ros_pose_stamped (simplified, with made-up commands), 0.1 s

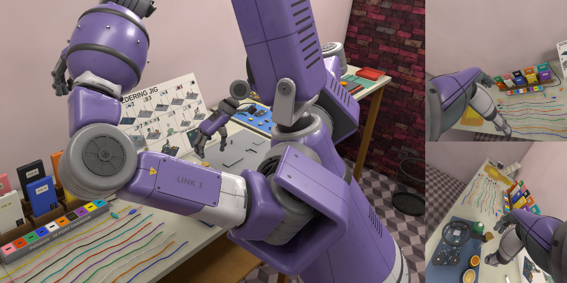R 357 -326 166, 0 1 -100, 66 75 0, 63, tips 15 8 125, 24 86 125, 6 86 125, -10 40 66. L 465 111 541, 0 0 -100, -100 0 0, 96, tips 15 12 123, 21 -106 124, 4 -106 125, -13 -107 122. Base. Camera -5 725 877, 28 -81 -52, -94 -34 3
right_pose: {position: {x: 0.3572, y: -0.3260, z: 0.1657}, orientation: {x: -0.353, y: -0.936, z: -0.003, w: 0.001}}
right_gripper: {position: 0.0628}
right_thumb: {thumb_x: 0.0150, thumb_y: 0.0083, thumb_z: 0.1245}
right_index: {index_x: 0.0237, index_y: 0.0860, index_z: 0.1252}
right_middle: {middle_x: 0.0064, middle_y: 0.0862, middle_z: 0.1255}
right_ring: {ring_x: -0.0101, ring_y: 0.0399, ring_z: 0.0660}
left_pose: {position: {x: 0.4645, y: 0.1105, z: 0.5405}, orientation: {x: 0.707, y: -0.708, z: 0.002, w: 0.001}}
left_gripper: {position: 0.0960}
left_thumb: {thumb_x: 0.0151, thumb_y: 0.0120, thumb_z: 0.1231}
left_index: {index_x: 0.0211, index_y: -0.1057, index_z: 0.1242}
left_middle: {middle_x: 0.0040, middle_y: -0.1062, middle_z: 0.1253}
left_ring: {ring_x: -0.0125, ring_y: -0.1069, ring_z: 0.1215}
base: {forward: 0.0000, left: 0.0000, turn_left: 0.000}

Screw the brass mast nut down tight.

right_pose: {position: {x: 0.3455, y: -0.3614, z: 0.1807}, orientation: {x: -0.353, y: -0.936, z: 0.003, w: 0.000}}
right_gripper: {position: 0.0827}
right_thumb: {thumb_x: 0.0150, thumb_y: -0.0022, thumb_z: 0.1244}
right_index: {index_x: 0.0237, index_y: 0.0957, index_z: 0.1251}
right_middle: {middle_x: 0.0064, middle_y: 0.0957, middle_z: 0.1254}
right_ring: {ring_x: -0.0095, ring_y: 0.0404, ring_z: 0.0653}
left_pose: {position: {x: 0.4646, y: 0.1103, z: 0.5405}, orientation: {x: 0.707, y: -0.708, z: 0.002, w: 0.001}}
